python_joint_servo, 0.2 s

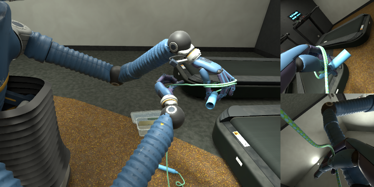R joints 72 28 -46 101 -42 36 12, 831 79 673, 65 73 22, -76 64 13, 10, tips 15 5 143, 19 32 126, 5 28 113, -9 24 107. L joints 89 13 -43 94 39 -75 20, 927 -90 680, 22 -20 -96, -79 54 -29, 24, tips 18 -28 145, 26 -67 142, 7 -66 142, -10 -105 138. Torso joints 23. Camera 586 -652 1001, 11 87 -47, 99 -11 4
right.servo_j([1.249, 0.494, -0.801, 1.768, -0.728, 0.627, 0.209])
right.gripper.move(0.010)
right.move_thumb(0.015, 0.005, 0.143)
right.move_index(0.019, 0.032, 0.126)
right.move_middle(0.005, 0.028, 0.113)
right.move_ring(-0.009, 0.024, 0.107)
left.servo_j([1.558, 0.221, -0.749, 1.640, 0.683, -1.305, 0.344])
left.gripper.move(0.024)
left.move_thumb(0.018, -0.028, 0.145)
left.move_index(0.026, -0.067, 0.142)
left.move_middle(0.007, -0.066, 0.142)
left.move_ring(-0.010, -0.105, 0.138)
torso.move(0.023)

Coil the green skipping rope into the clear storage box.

right.servo_j([1.296, 0.458, -0.813, 1.715, -0.733, 0.632, 0.222])
right.gripper.move(0.009)
right.move_thumb(0.015, 0.004, 0.143)
right.move_index(0.019, 0.033, 0.126)
right.move_middle(0.004, 0.026, 0.112)
right.move_ring(-0.009, 0.024, 0.106)
left.servo_j([1.575, 0.225, -0.748, 1.707, 0.729, -1.267, 0.469])
left.gripper.move(0.009)
left.move_thumb(0.021, -0.055, 0.142)
left.move_index(0.023, -0.051, 0.136)
left.move_middle(0.006, -0.053, 0.138)
left.move_ring(-0.010, -0.106, 0.138)
torso.move(0.022)
